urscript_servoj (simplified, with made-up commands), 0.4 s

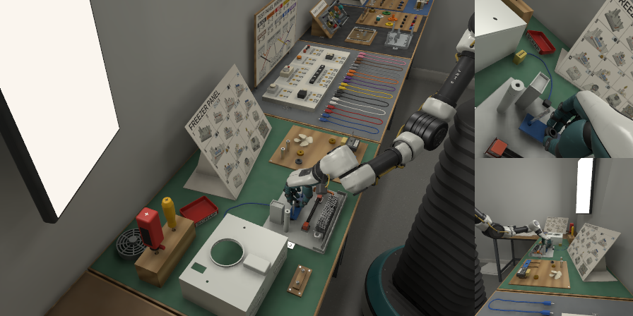R joints 34 -3 57 -37 -74 67, 587 -288 37, 0 0 -100, 49 -87 0, 13, tips 15 32 124, 20 60 125, 4 60 125, -12 55 122, -27 57 109. Torso joints 448. Base. Camera 1183 322 927, -41 -65 -64, -83 55 -3
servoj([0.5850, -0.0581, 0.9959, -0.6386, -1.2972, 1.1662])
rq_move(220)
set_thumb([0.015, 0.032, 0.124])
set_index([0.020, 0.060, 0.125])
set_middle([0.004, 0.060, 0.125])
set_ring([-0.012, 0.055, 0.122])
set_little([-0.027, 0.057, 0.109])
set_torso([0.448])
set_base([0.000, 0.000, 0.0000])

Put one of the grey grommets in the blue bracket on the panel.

servoj([0.5778, -0.0563, 0.9952, -0.6384, -1.2904, 1.1700])
rq_move(254)
set_thumb([0.015, 0.039, 0.122])
set_index([0.021, 0.057, 0.124])
set_middle([0.004, 0.058, 0.124])
set_little([-0.027, 0.058, 0.109])
set_base([0.000, 0.000, -0.0004])
